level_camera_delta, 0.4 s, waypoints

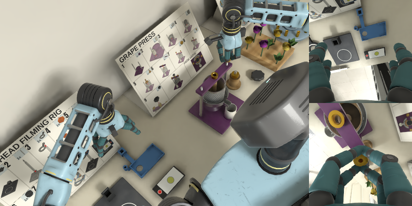R 170 786 713, 0 100 0, -27 0 96, 0, tips 20 -1 129, 19 6 132, -19 2 130, -19 -4 131. L -219 761 396, 0 100 0, 86 0 52, 112, tips 19 66 131, 19 -66 131, -19 -66 131, -19 66 131. Base. Camera 1014, -11 82 56, 99 13 0

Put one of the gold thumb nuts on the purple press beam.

R500511499500500500500t499507496i500482490m500486492r500515491 L500500500 B500500500
